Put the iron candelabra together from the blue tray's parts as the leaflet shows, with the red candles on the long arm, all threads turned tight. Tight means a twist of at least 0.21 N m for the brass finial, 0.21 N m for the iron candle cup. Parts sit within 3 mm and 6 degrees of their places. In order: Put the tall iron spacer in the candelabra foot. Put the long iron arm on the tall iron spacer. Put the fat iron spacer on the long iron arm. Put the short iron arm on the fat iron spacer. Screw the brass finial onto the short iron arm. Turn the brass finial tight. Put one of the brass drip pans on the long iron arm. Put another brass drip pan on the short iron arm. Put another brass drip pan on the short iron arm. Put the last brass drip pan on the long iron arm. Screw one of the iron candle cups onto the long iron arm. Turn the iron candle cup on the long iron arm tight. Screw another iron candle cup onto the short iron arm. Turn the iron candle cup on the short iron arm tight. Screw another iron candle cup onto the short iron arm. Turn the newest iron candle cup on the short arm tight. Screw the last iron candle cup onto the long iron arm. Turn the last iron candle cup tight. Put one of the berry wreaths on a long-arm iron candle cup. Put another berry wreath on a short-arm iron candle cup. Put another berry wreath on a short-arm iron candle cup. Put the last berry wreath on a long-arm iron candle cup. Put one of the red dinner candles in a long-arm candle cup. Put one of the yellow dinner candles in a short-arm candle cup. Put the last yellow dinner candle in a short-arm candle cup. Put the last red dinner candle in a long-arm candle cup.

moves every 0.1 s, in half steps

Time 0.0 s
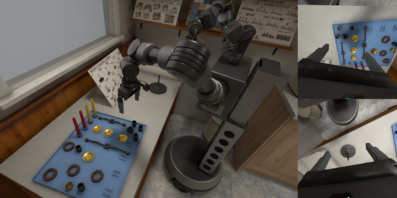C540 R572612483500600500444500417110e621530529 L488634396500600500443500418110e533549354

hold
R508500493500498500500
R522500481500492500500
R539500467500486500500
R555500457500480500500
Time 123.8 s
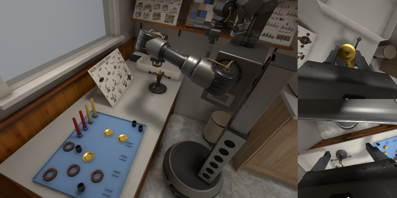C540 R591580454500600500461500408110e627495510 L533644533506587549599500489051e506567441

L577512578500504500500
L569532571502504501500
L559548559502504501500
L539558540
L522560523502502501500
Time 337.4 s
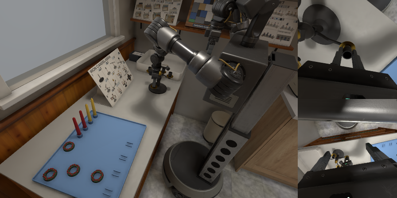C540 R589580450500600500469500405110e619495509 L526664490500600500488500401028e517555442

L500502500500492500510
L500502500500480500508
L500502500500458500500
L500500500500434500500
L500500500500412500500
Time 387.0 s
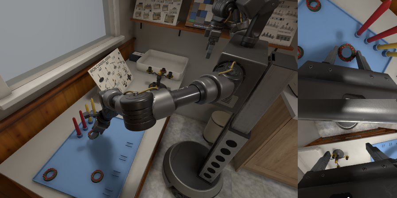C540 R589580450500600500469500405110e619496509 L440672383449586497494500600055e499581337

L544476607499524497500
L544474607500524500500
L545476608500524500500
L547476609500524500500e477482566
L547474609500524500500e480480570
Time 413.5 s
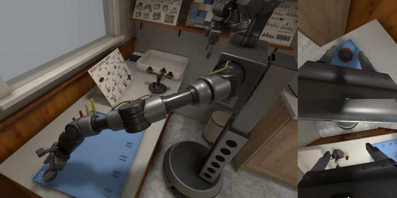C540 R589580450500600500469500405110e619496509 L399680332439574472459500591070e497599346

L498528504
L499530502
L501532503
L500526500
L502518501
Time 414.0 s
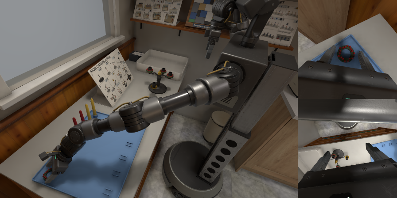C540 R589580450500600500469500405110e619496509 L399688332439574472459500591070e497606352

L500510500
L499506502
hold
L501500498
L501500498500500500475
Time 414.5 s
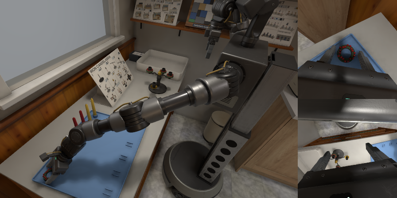C540 R589580450500600500469500405110e619496509 L399689332439574472459500591070e497608354

hold
hold
hold
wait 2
L502484501
L502468501
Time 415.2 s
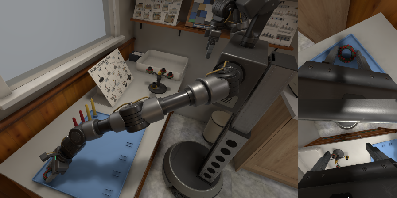C540 R588580450500600500469500405110e619496509 L399688332439574472459500591055e497607353

L504448506500504500500
L510440516501508498500e506434448
L527440537501514498500
L545448560500520500500
L559460577500524500500
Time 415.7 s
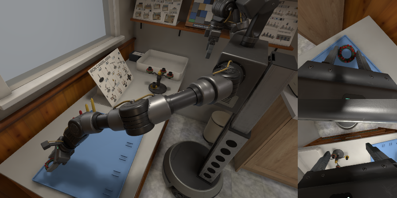C540 R588580450500600500468500405110e619495509 L404674340436574478468500595055e500591337

L564470586501526498500
L566478591501526498500
L569482595502526501500
L569486595502524501500e513486477
L570488593500524500500e506488492
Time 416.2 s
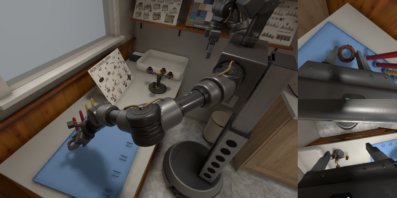C540 R589580450500600500469500405110e619495509 L422668363433574493490500599055e506585326

L569488595501526498500e502490496
L570488593501526498500
L571488596500526500500
L571488596500526500500
L571488596501526498500
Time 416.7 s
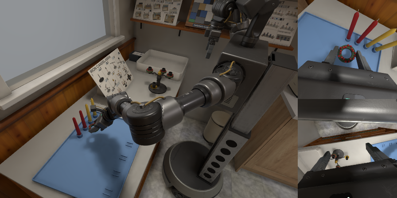C540 R589580450500600500469500405110e619495509 L441665387433574509513500599055e505584326

L572486594501526498500
L572486594500526500500e479490537
L570488593500526500500
L570488593500524500500
L573488592498524499500
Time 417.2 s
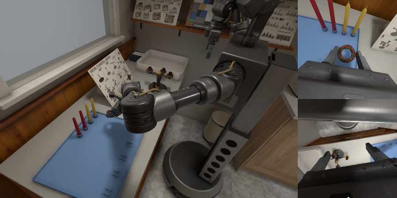C540 R589580450500600500469500405110e619495509 L460661412437574524535500594055e500582336

L574486593498526499500
L572486594500526500500e470490576
L571486591501524498500e471486584
L573486592501526498500e472484591
Re500500500 L573486592500526500500e478484598
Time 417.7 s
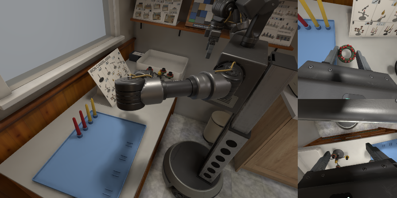C540 R589580450500600500469500405110e620496509 L479657436445574538556500583055e492580357

L573486590500524500500e482484604
L574484593500524500500e487480612
L573490590500526500500e494486605
L573486592500526500500
L575486591500526500500
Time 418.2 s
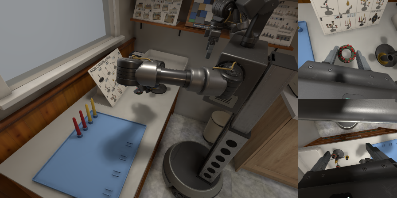C540 R589580450500600500469500405110e619496509 L499654460454574549574500568055e489575385

L575486591500524500500
L573486590500524500500
L572488588501524498500
L571492585501524498500e521500575
L560500571500522500500e519506561
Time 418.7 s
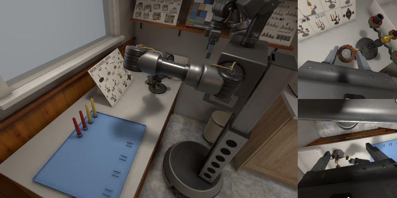C540 R589580450500600500469500405110e619496509 L518651483467574558587500550055e494574409

L547508556500518500500e514510546
L529516533502510501500e509522524
L515520516502506501500
L505518504
L500512500501502498500
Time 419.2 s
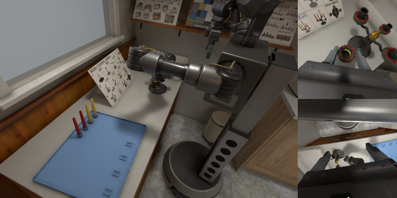C540 R589580450500600500469500405110e619495509 L525655492472574561591500542055e496579416

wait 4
L500500500
hold
hold
hold
L501502498
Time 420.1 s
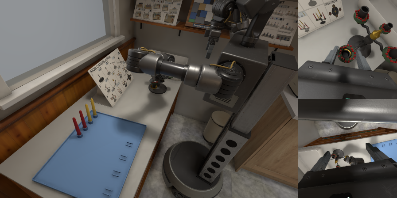C540 R589580450500600500469500405110e619495509 L525656492473574561591500541055e496580415

L499506497
L498508499
L500510500
L500512500
L500512500
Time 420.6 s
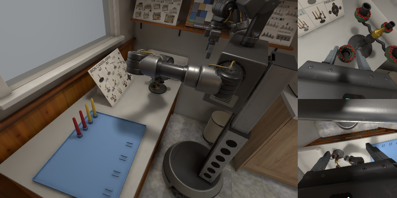C540 R589580450500600500469500405110e619495509 L525658492472574561591500541055e496582414

L500512500
L501510498
L501510498
L500510500
L500512500
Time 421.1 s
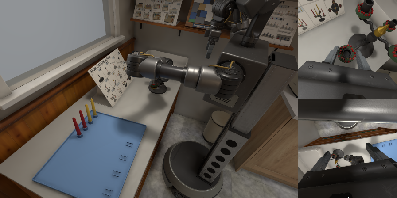C540 R589580450500600500469500405110e619495509 L525661492473574561591500541055e496585414

L502512501
L500510500
L500510500
L500512500
L500512500
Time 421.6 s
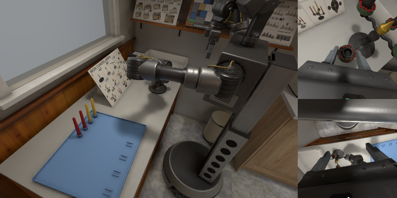C540 R589580450500600500469500405110e619495509 L525664492472574561591500541055e496588413

L500510500
L500506500
L501504498
hold
hold
L500500500
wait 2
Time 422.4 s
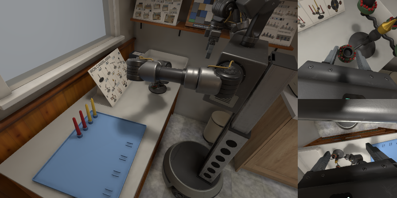C540 R589580450500600500469500405110e619495509 L525665492472574561591500541055e495590412

hold
L500500500500500500515
hold
hold
hold
L502496496
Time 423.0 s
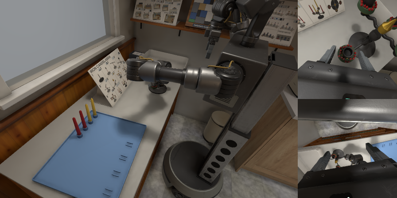C540 R589580450500600500469500405110e619495509 L525665491473574561591500541070e495590412

L504486486
L505472474500498500500
L499462462499496502500
L486456452499496502500
L463454442500496500500
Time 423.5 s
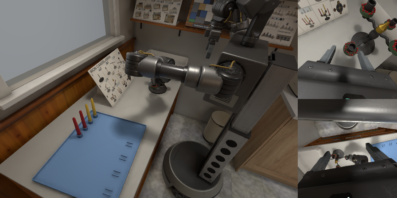C540 R589580450500600500469500405110e619495509 L523656482471574561590500543070e494582410

L439458435500494500500
L421466436500494500500
L413474439502494501460e484496365
L405480444502494501500e494500363
L403484447502494501500
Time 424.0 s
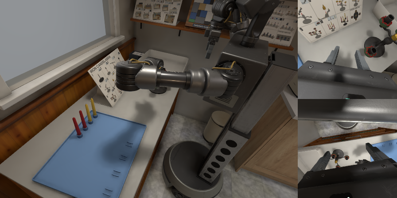C540 R588580450500600500469500405110e619495509 L501649466467573560588500548043e489578379

L402486449500494500500
L404490450500494500500
L403490447502494501500
L406490445502496501500
L408490441502496501500
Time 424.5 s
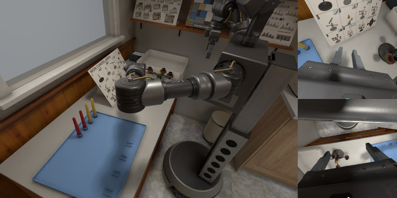C540 R589580450500600500469500405110e619495509 L476646452464573559585500552030e493580353

L411490440502494501500e519496438
L411490436502492501500e521494444
L411490434502494501500e521498448
L415492431501494503500e521498454
L418492430499494502500
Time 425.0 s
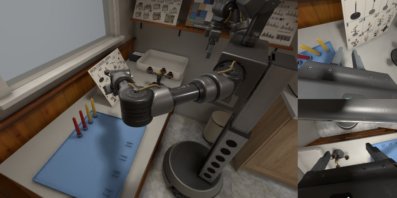C540 R589580450500600500469500405110e619495509 L453644435460572557582500557030e498580338

L418490428500494500500
L419490426502494501500
L421490427502494501500
L422492425500494500500
L422494425499494502500
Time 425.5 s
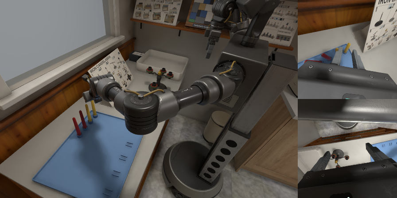C540 R589580450500600500469500405110e619495509 L431641415458571556579500561030e502580332

L429498433501494503500
L440504442
L456512456500496500500
L472518474
L487520490
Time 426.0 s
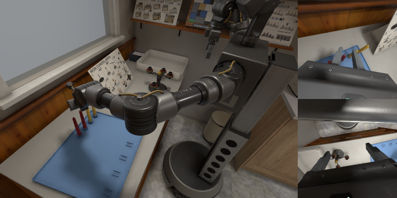C540 R589580450500600500469500405110e619495509 L419644404456571555578500563030e502581332

L497514497
L501508498
L500502500
hold
hold
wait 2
